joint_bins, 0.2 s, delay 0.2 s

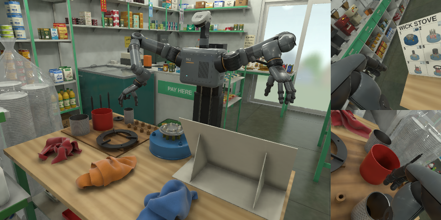R joints 107 91 -124 126 -126 67 -69, 454 -319 145, 0 0 -100, 71 -70 0, 79, tips 17 -1 123, 28 94 125, 6 94 124, -13 40 66. L joints 71 139 -74 116 -91 59 -132, 398 521 333, 0 0 -100, -70 -71 0, 96, tips 17 13 122, 29 -106 123, 6 -107 125, -18 -107 121. Torso joints 683. Camera 1417 636 579, -78 -53 -33, -57 82 2

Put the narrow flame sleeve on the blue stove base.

128 128 128 128 128 128 128 210 128 128 128 128 128 128 128 128 128 128 128 128 128 128 128 128 128 128 128 255 128 128 128 128 128 128 128 128 128 128 128 128 128
